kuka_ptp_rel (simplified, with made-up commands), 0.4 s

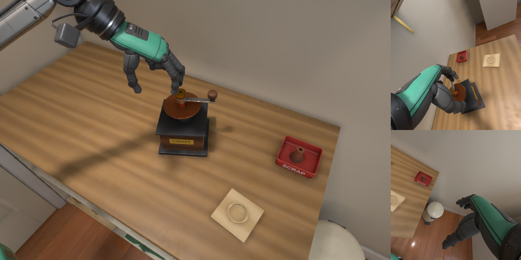R joints 104 57 -58 124 -102 103 -119, 441 -170 1131, 0 0 -100, 100 0 0, 96, tips 15 -12 123, 21 106 124, 4 106 125, -13 107 122, -28 104 102. L joints 138 81 -106 100 115 -77 -23, 479 342 1101, 0 0 -100, -72 69 0, 63, tips 15 -8 124, 24 -85 125, 7 -86 125, -10 -40 66, -21 -39 60. Torso joints 216. Base. Camera 270 3 1429, 43 46 -78, 70 -71 -3

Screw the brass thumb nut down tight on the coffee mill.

END
